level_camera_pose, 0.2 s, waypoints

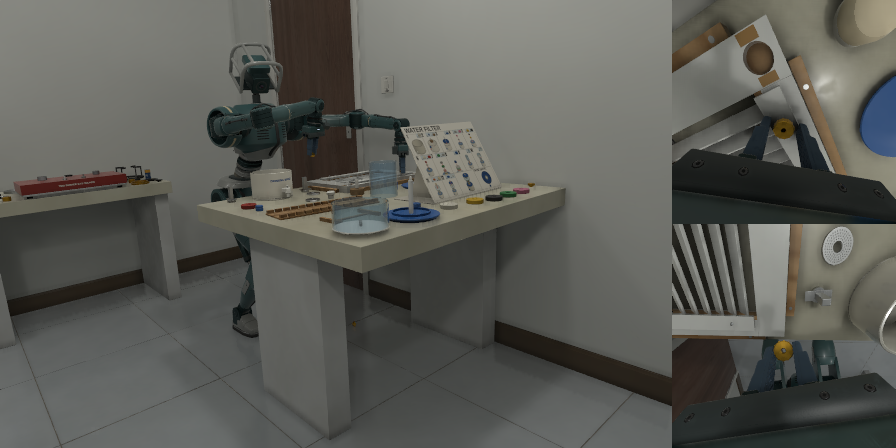R -117 151 2134, -15 98 12, -58 1 -82, 24. L 298 263 2216, 0 100 0, 1 0 -100, 36. Base. Camera 1055, -1 22 97, 100 6 0
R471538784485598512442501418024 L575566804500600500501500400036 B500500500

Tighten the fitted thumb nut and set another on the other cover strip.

R474541789494600504462502408000
